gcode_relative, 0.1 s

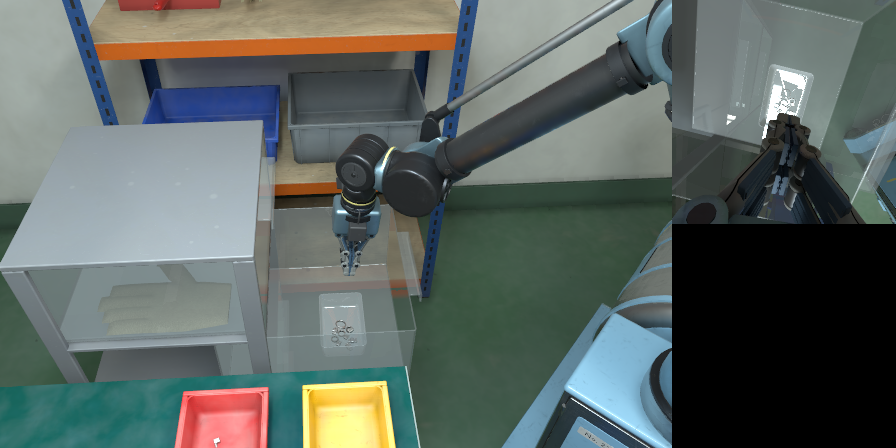R 441 -644 679, 5 -8 -100, -70 71 -9, 0. Camera 1043 -136 1513, -54 -49 -68, -67 75 -1

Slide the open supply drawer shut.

G91 G1 X-14.9 Y10.7 Z7.9 A-1.3 B-1.3 C0.3 S0.0
